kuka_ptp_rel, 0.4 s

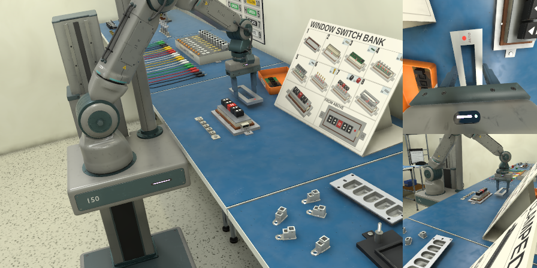R joints -93 32 20 97 -13 53 114, -96 506 32, 0 1 -100, 6 -100 -1, 58. Torso joints 401. Base. Camera 1250 28 601, -87 20 -45, 28 95 -12

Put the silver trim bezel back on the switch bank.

PTP_REL {A1 5.37, A2 -7.92, A3 1.11, A4 4.53, A5 3.30, A6 3.15, A7 -5.53}
GRIP(48.1)
